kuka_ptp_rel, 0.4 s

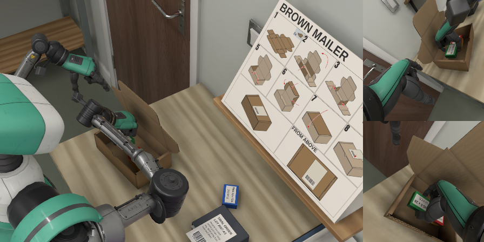R joints 82 5 -86 102 36 -98 90, 444 125 868, 0 0 -100, 100 0 0, 27, tips 16 16 124, 15 70 125, 7 45 62, -10 43 56, -22 42 51. L joints 17 36 21 119 -107 94 150, 457 305 936, 12 -12 -98, -69 70 -17, 62, tips 15 5 125, 15 -99 125, 6 -44 74, -10 -40 67, -21 -40 60. Torso joints 210. Base. Camera -91 -769 2083, 44 50 -74, 75 -66 -1

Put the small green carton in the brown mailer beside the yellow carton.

R: PTP_REL {A1 -2.75, A2 -0.04, A3 -3.30, A4 -2.49, A5 -3.28, A6 3.75, A7 1.10}
R: GRIP(11.6)
L: PTP_REL {A1 0.00, A2 0.01, A3 0.12, A4 -0.06, A5 0.09, A6 0.04, A7 -0.07}
L: GRIP(62.0)
